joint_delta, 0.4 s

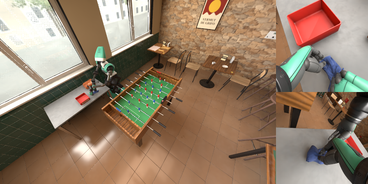R joints 47 3 -61 85 28 -65 13, 469 161 37, 2 1 -100, 64 77 2, 0, tips 15 37 125, 17 53 126, 7 45 63, -10 43 56, -22 42 51. L joints 37 13 -7 79 30 -94 20, 553 190 43, -39 -36 -85, -90 -4 43, 0, tips 19 -44 122, 21 -60 126, 5 -55 125, -12 -50 122, -28 -52 109. Torso joints 260. Base. Camera 635 1816 1436, -41 -53 -74, -74 67 -6

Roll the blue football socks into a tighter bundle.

R498502499507501502498500t502524491i503477490m500500500r500500500l501499500 L500500500499500500500500t502468481i499526488m500511494r500500500l500500500 B500500500
